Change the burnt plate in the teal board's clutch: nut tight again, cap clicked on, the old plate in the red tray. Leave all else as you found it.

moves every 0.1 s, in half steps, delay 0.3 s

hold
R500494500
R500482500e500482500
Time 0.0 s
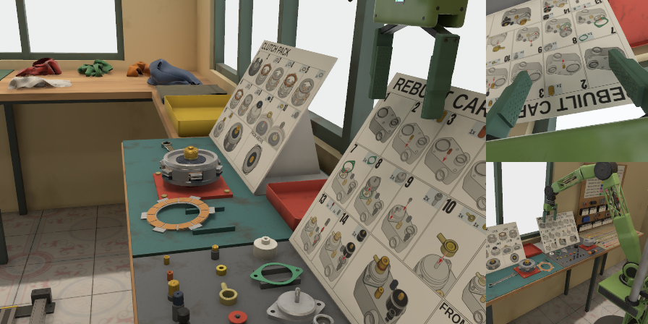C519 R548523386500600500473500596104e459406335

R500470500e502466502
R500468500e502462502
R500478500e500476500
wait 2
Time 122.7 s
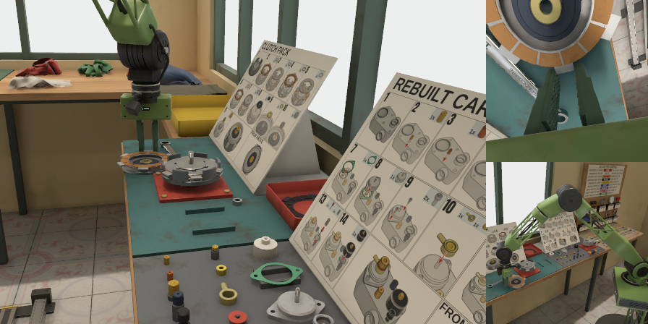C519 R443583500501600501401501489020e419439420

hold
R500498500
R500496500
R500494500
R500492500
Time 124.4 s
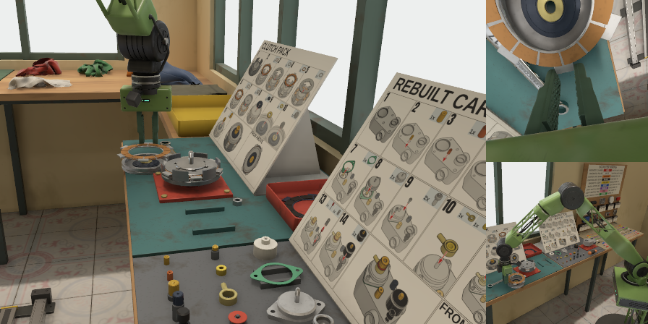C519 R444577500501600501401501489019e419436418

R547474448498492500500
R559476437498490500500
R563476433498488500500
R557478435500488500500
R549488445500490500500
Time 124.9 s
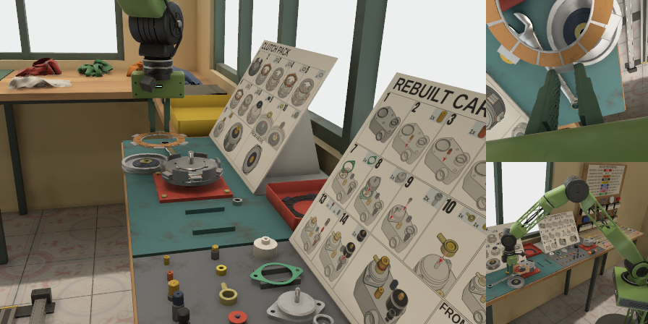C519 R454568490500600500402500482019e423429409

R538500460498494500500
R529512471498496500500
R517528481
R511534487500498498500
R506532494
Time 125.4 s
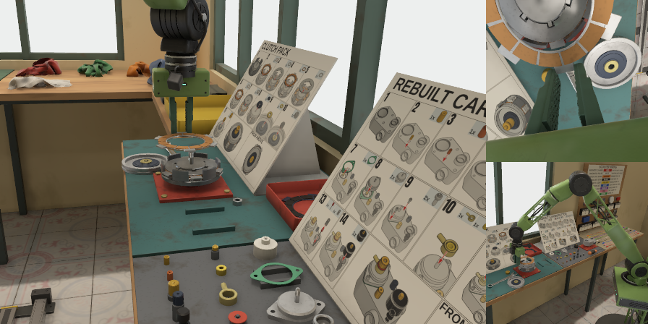C519 R467565475500600500403500474019e431422399

R502522498
hold
hold
hold
R500506500
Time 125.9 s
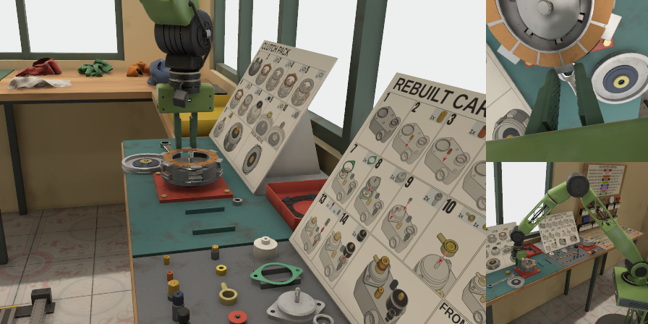C519 R469572473500600500404500473019e434425401

R500512500
R500514500
R500512500500500502500
R500508500
hold
hold
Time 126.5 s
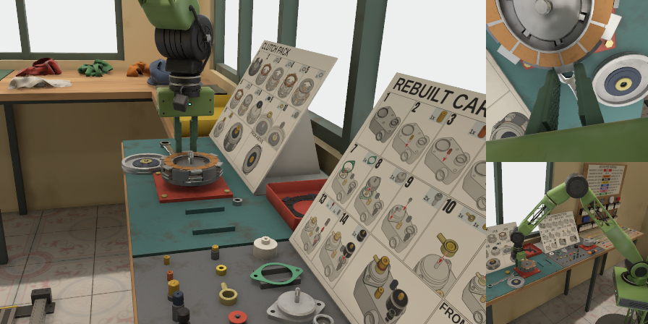C519 R469574473500600500404500473019e434426402

R500500500500498500510
R500500500500500500505
hold
hold
R500498500
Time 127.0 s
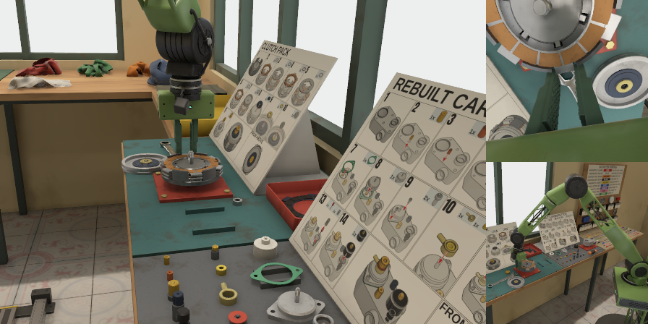C519 R469575473500600500404500472020e435427402

R498494502
R498488504
R494480504500508500500
R488478505500520500489
R474486509500538500500
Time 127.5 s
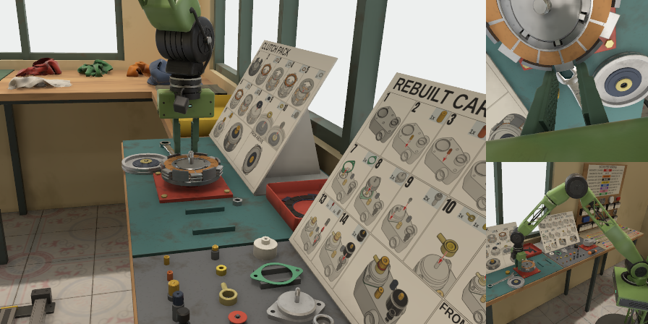C519 R469574474500600500404500473024e435427402

R465500514500554500500
R459504516500564500500
R459506516500566500500
R469518514500554500500
R478530509500538500500
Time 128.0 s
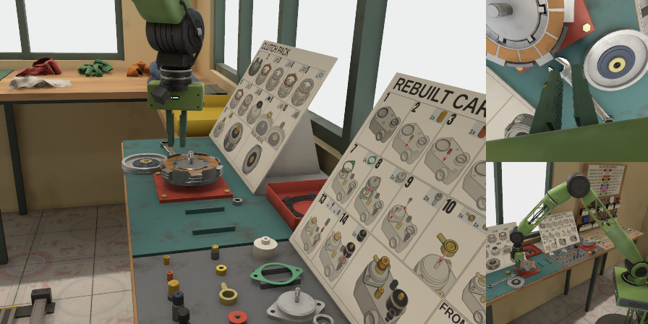C519 R463571476500600500400500505013e431425402

R488534505500520500500
R494528502
R500516500
R500506500500500500500
R500500500
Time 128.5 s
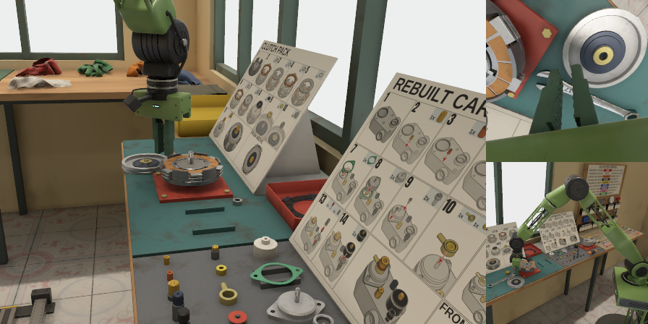C519 R456577479500600500409500541013e427427406

R500500500
hold
R500512500
R502524500
R502528500
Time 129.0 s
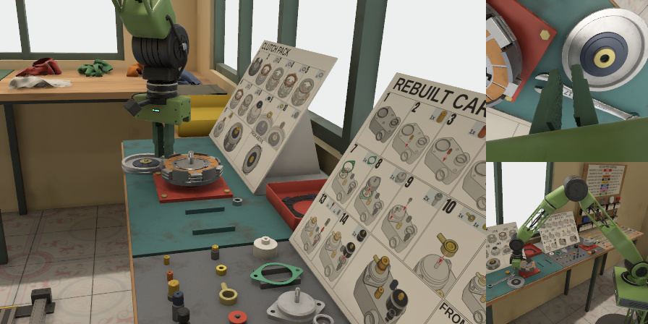C519 R456578479500600500409500541013e428429407

R502522498
R500516500
R500508500
hold
R500500500500500500486
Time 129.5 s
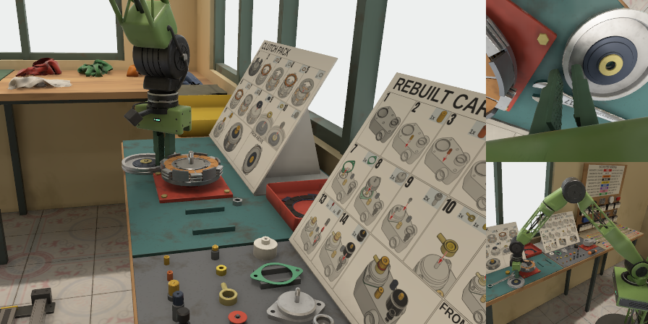C519 R457583478500600500409500541013e429431410

R500500500
hold
hold
hold
hold
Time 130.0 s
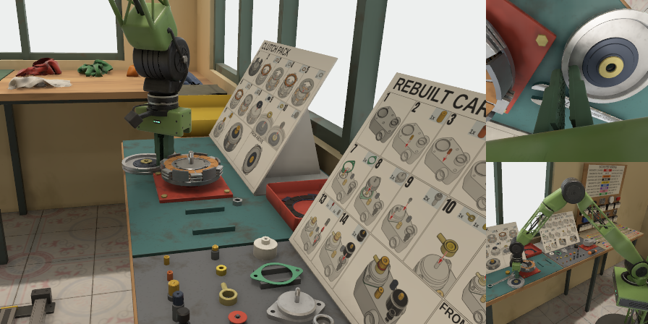C519 R457584479500600500409500540008e429432410

hold
hold
R500492500
R500482500
R500464500
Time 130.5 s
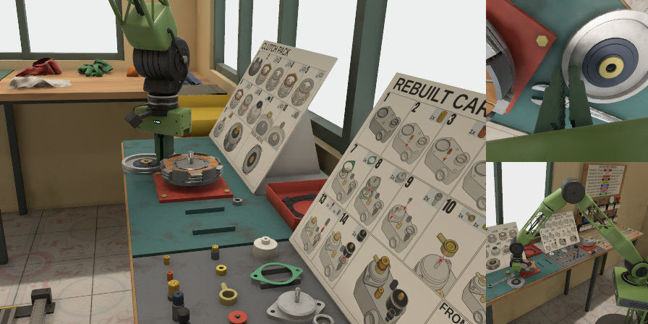C519 R457584478500600500409500540007e429432410

R502450498
R508440494500494502500
R515440489500486502500
R529450484500478502500
R539462478500470500500
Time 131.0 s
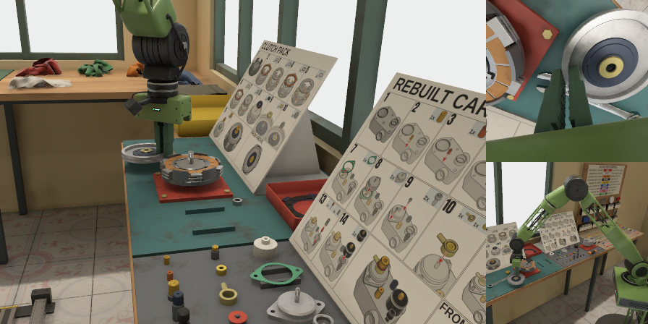C519 R457576478501600500408500540007e428428407

R554472467500458500500
R564474459500448500500
R572478456500444502500
R570478456500446502500
R558480463500454500500
